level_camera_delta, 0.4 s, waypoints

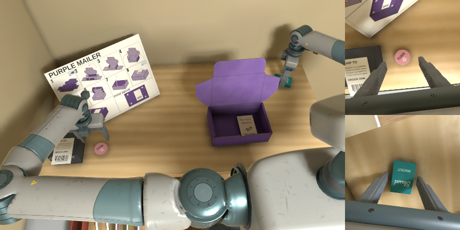R 502 1054 914, 0 100 0, -37 0 -93, 73. L -337 974 553, -1 99 12, 100 0 8, 81. Base. Camera 1081, -3 83 56, 100 3 0

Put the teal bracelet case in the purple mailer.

R500513500500500500497 L500500500 B500500500
